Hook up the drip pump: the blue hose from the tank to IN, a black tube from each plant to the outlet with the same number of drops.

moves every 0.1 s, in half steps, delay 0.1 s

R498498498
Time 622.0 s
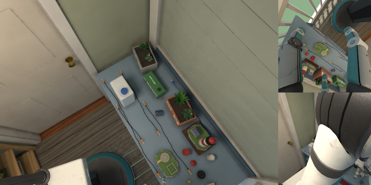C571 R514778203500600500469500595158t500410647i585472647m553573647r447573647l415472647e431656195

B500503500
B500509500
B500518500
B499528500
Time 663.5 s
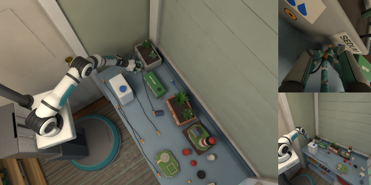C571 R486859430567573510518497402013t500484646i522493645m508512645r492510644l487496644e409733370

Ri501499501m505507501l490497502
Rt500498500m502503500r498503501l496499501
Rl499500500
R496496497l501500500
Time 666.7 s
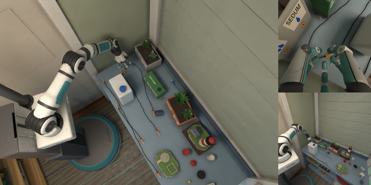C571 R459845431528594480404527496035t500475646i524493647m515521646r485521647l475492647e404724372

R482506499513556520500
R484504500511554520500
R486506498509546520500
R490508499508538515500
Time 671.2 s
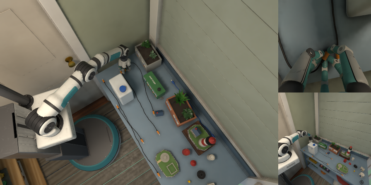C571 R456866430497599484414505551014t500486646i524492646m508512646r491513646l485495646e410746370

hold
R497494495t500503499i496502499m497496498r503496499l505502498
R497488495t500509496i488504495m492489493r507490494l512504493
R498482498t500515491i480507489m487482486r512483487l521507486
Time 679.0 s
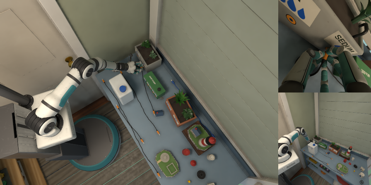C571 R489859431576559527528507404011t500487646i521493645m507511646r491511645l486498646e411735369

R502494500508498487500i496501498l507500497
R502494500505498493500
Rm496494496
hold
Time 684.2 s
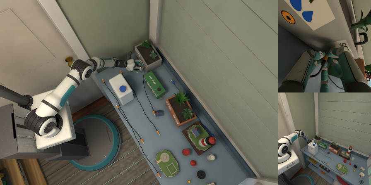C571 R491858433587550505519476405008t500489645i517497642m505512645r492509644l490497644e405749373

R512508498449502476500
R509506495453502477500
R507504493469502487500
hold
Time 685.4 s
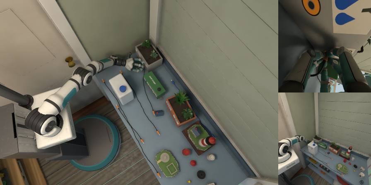C571 R493859433594534493514445418008t500490645i517498642m504513645r492509645l491497644e400767371

R512498502
R516498504500498500500
R517498507500496500500
R519496507
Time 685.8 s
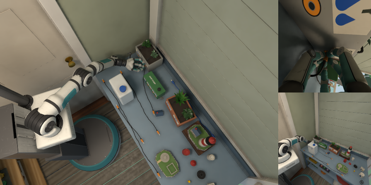C571 R494859433594534496516445418008t500490644i517499642m503514645r491510645l490498644e400768370

R521496507500496502500
R523496507500496500500
R525496508500496500500
R525496508500496500500
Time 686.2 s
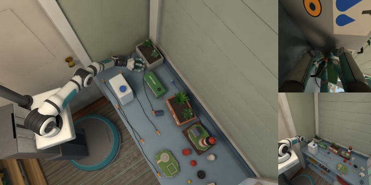C571 R495859434594534498518445419008t500491644i516499641m502514645r491510645l490498644e401768370

R523496507
hold
hold
R514498500503486496500
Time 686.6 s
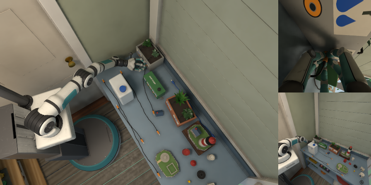C571 R496859434594534499519445419009t500491644i516500641m502515645r491510645l490498644e401769370

R509500493505472491500
R511502494505478495500
R516502498
R518500501515500510500
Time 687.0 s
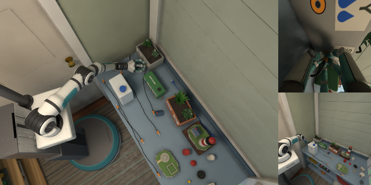C571 R496859434595530513528446421008t500491644i516499641m502514645r491509644l491497644e405761370

R518498501535500523500
R518498503546500531500
R518500503548500533500
R518500503548500533500
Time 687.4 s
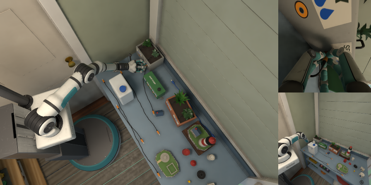C571 R496859434588542524535478409008t500491644i516499641m502514645r491509644l490497644e410750370

R518500503546502531500
R518502503520502515500
R516504504487500494500
R514506504465500479500
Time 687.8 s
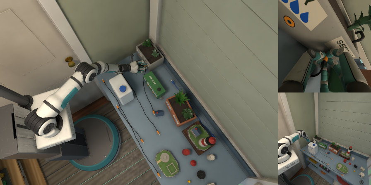C571 R497859434584545530537494407008t500491644i516499641m502514645r491509644l491497644e412746369

R514506504455500473500
R514506504451502473500
R514506502453502473500
R516504502470502484500i481501490
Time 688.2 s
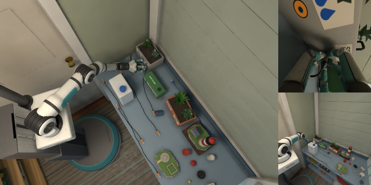C571 R497859435593534516531457415008t500491644i516500641m501515645r490509644l491497644e407758370

R516502502492500497500
R518500501518500513500
R518500503537502526500
R520500503544502531500
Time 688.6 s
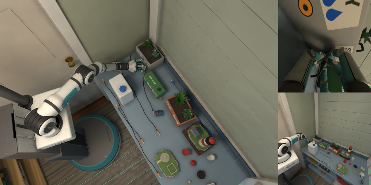C571 R497859435590538520534467412008t500491644i516499641m502514645r491509645l490497644e408754370

R520500503546500531500
R520500505531502523500
R520502505512502512500
R516502504
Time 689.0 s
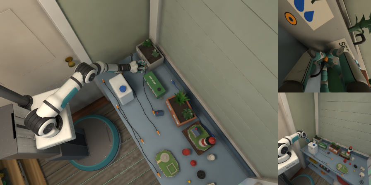C571 R497859435584545530537493407008t500491644i516499641m502514645r491509644l490497644e412747369

R514502504502500502500
hold
hold
R504500499
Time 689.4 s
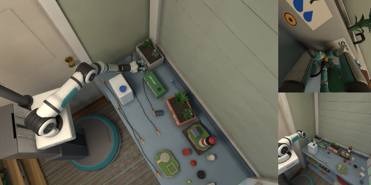C571 R497859435584544530537493407008t500491644i516499641m502514645r491509644l490497644e412747369

R497498495500500500500
R493498495500502500500
R489498494500504500500
R483498491500504502500
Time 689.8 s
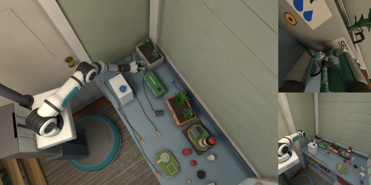C571 R497859434585543529536493407008t500490645i516498642m503513645r491509644l491497644e411746369

R477498491500506502500
R473498488
R469498487498506502500
R468498485498506502500
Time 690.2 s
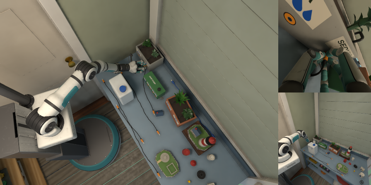C571 R495859434586544526532494406008t500489645i516497643m504513645r492508645l491496644e410745370

R468500485500506502500
R468500483500506502500i480505487m487475480r516481482
R466500483498506502500
R466500481498506502500
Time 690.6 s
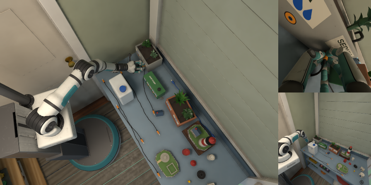C571 R492858433587544523529494404007t500489646i516496643m504512646r492508645l491496644e408744371

R466500481498506502500
R466500481498508502500
R464500481
R465500479500506502500
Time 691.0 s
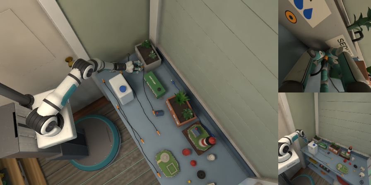C571 R489858432588544520525494403007t500488646i516495643m504511645r492507645l491495644e406744373

R467500479500508502500
R472500482
hold
hold
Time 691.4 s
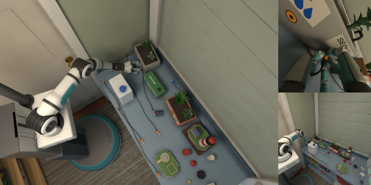C571 R487858431588544518523494403007t500488646i516495643m504511645r492507644l491495645e405743373

hold
hold
hold
hold
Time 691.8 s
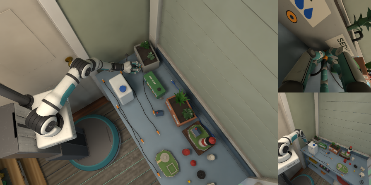C571 R486858431588544518523494403007t500488646i516495643m504511645r492507644l491495644e404743373

hold
hold
R493500491
hold
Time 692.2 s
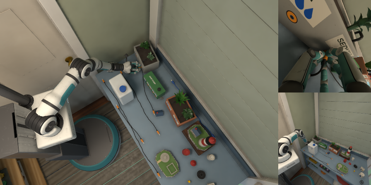C571 R485858431588544518523494403007t500488646i516496643m504512645r492507644l491495644e404743374

hold
hold
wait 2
R504500499500500500500
R512498504
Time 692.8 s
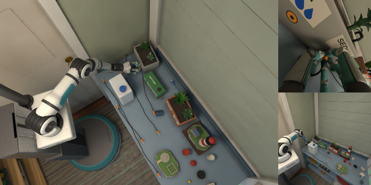C571 R485858430588544518523494403007t500488646i516496643m503512645r492507644l491495644e404744374

R516498504
R516498504
R516498504
R514498504
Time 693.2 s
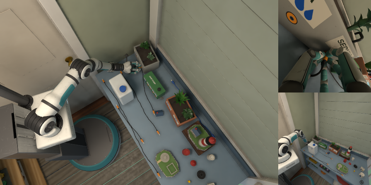C571 R486858431588543518523494403007t500489645i515497642m502513645r491508645l491496644e405745373

R512498504
hold
R510498503
hold
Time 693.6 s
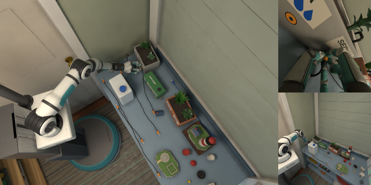C571 R487858431588543518523494403007t500489645i515497642m502513645r491508645l491496644e405745373

hold
hold
hold
R500498498500498500500t500516489i483503490m489478483r515483484l520508484
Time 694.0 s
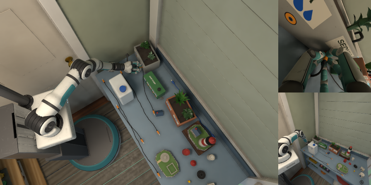C571 R487858431588543518523494403007t500489645i515497642m502513645r491508645l491496644e405745373

R495498495t500505495i492501497m496489492r508494493l508504493
R489494492t500493500i502497502m506502499r499506500l493499500
R481490491t500494501i501498504m506502501r499506502l493499502
R469484491t500491502i504497504m508505502r497509502l489498503
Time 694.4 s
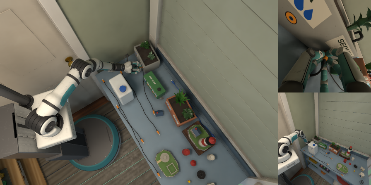C571 R487858431588543519523494403012t500485645i517495644m505513645r491510644l488495644e405743373

R463478493t500494502m507504502r496507502l491498503
R459478490t500493501i505498501m506505501r495507501l488497502
R461480488t500495500i506498500m505505500r496505500l490497501
R475486492l496499500
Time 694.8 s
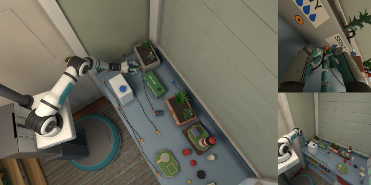C571 R479855430588543519524494403027t500478647i520493647m512517647r487518647l478493647e402738375

Rl500500499
hold
hold
Rl501500500
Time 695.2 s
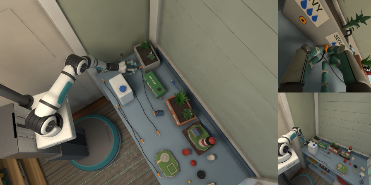C571 R476853429588543518523494403035t500475647i525492647m515521646r485521646l475492646e400735376

hold
R501498496505500505500t500502500i498501500m498498500r501499500l503501500
R507498495514500512500t500505498i493503497m496494497r504494497l507502497
R513498494524500518500t500501500i499501500m499499500r500499500l501500500
R515500492525498520500t500503498i496502498m498497498r502497498l504502498
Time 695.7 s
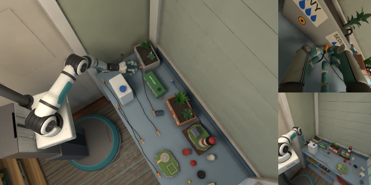C571 R477854429586547522523502403029t500477646i521493646m513518645r487518645l479493645e403732374

R515498492525498520500t500508497i489504495m493491495r507491495l511504495
R515500494525498520500t500500501i499500500m500500501r500500501l500501500
R516504498518498515500t500504499i494502498m496495498r504495498l506502498
R522512501t500494503i507497504m504506504r496506504l493498504
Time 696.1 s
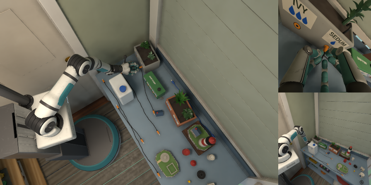C571 R481854428578554532523524406020t500481645i516495644m510514644r490514644l484495643e409729370

R521514507i506498503l493497504
R519510507502500500500l491497504
R512506502l496499501
Rm501501500l499500500
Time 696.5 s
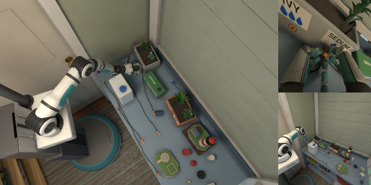C571 R485857430577555533522526406029t500477647i521493646m513518646r487518646l478493647e411732370

R498496500
Rt500503500i498500500m499498500r501498500l503501500
Rt500506500i495501500m497496500r503496500l506502500
hold
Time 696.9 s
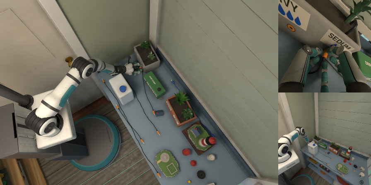C571 R485858430577555534523526406029t500478647i521493647m513519647r487518647l478493647e411733369

Rt500506500i495502500m497496500r503496500l506502500
Rt500506500i495502500m497496500r503495500l506502500
Rt500506500i495502500m497496500r503496500l506502500
Rt500506500i494502500m497495500r503495500l506502500
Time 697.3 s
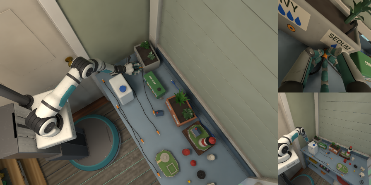C571 R485858430577555534523526406016t500485647i516495647m510514647r490513647l484495647e411733369

Rt500501499i499500499m497495499r504495499l507502499
Rm497495500r501499500l502500499
Rt500507496i491503495m496495496r505494496l508503495
Rt500515492i480507489m490486489r510486489l518506488
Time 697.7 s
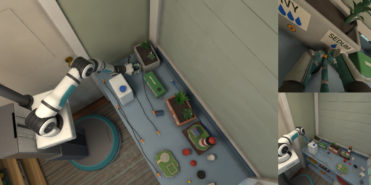C571 R485858430577555534523526406011t500486647i515495647m508510648r492511647l487495648e411733369

Rt500519490i476508486m487483485r513481485l523508484
Rt500518490i476508484m486481484r514480484l524508483
Rt500519488i473508481m485479482r516479481l526508481
Rt500521487i471509479m483477479r517476479l528508479
Rt500522486i469509477m483476478r518476478l529508478
Rt500522485r517476478l529509477
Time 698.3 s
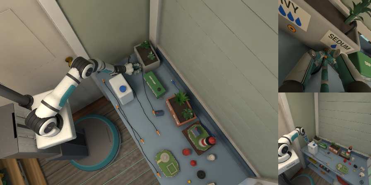C571 R485857430577554534523526406008t500489647i514496647m507510647r493510647l489497647e411733369

R501500496500500498500
R501504496506500489500
R502506498509502479500
R504508501507502483500
R506508501499500492500
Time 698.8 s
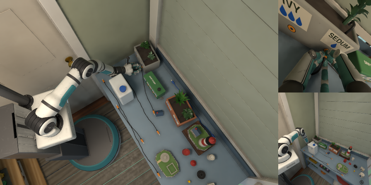C571 R485858430582545535525527407007t500489647i513496647m508510647r493510646l489497646e409739371

R508506501479500489500
R508506501458500482500
R508506503449500478500
R508506501447500478500
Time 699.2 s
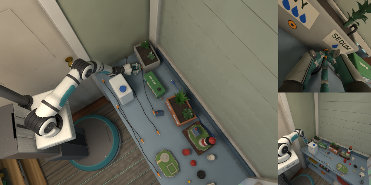C571 R485858430587542527527506404007t500489647i513497647m507510647r493510646l489497646e406743373

R508506501447500478500
R510506499447500478500
R510506499447500476500
R510506497453502479500
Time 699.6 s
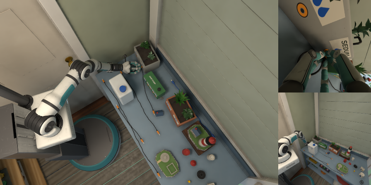C571 R485858431593534512525464410007t500489647i513497647m507510647r493510646l489497646e401753374

R510504497488502496500
R513504496528500514500
R513502496549498523500
R513504496553500524500
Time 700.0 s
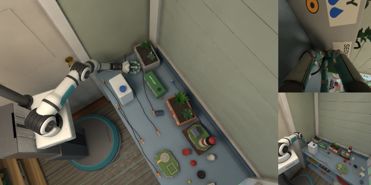C571 R485858431593534512524464410008t500490647i513496647m508510647r493510646l489497646e402750374

R513504496553500526500
R512504498553500526500
R514506498553500526500
R512506498547500523500
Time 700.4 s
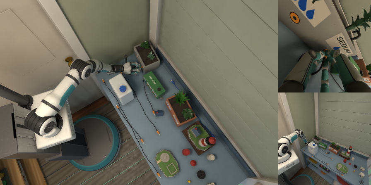C571 R486858430588541525527501404008t500489647i513496647m508510647r494510646l489497646e406743372

R512506500509500507500
R512508504471500490500
R512508504453500479500
R512508502451500479500
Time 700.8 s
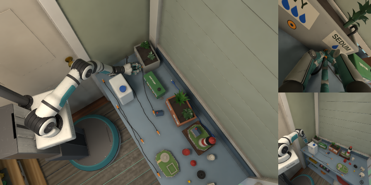C571 R486858431587541527527506404007t500489647i513497647m508510646r493510646l489497646e406744373

R512508502468502487500
R512506500
R510504497498500502500
R509504495
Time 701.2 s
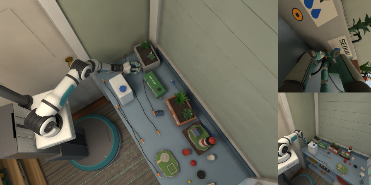C571 R486858431590538519526485405007t500489646i513497647m507511647r493509646l489497646e404747373

hold
hold
R505500497t500519487i473507480m485479481r516479482l525508481
R498496498500500500500t500507494i486503490m493490490r507490491l512504491
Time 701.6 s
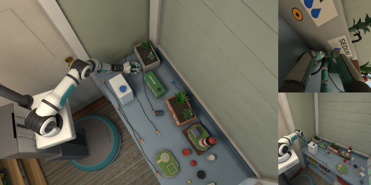C571 R486858431590539519527485405007t500489647i513497647m507510647r493509646l489497646e404746373

R492494497t500493499i503498498m503503498r498504499l495498499
R485490494t500498500i500499500m501500500r500501501l498499500
R471486490t500495501i503498501m503503502r498504502l495499501
R461482490t500496501i504498501m503504502r497504501l494499501
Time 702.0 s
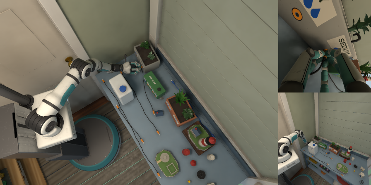C571 R484857430590539519527485405013t500485646i514496646m509512645r492512646l486495646e403743374

R457480490t500493500i507498500m504506501r496506500l491498501
R459480488t500491500i509497500m505508500r494508500l488496500
R475486492l492497500
Rr497504500l496499500
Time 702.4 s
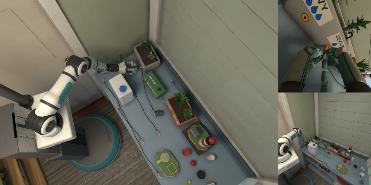C571 R475853428590539520527485405029t500477646i521493646m513518647r487518647l477493647e399737376

hold
R498498498l501500500
R496494497l501500500
R490480497504504503500
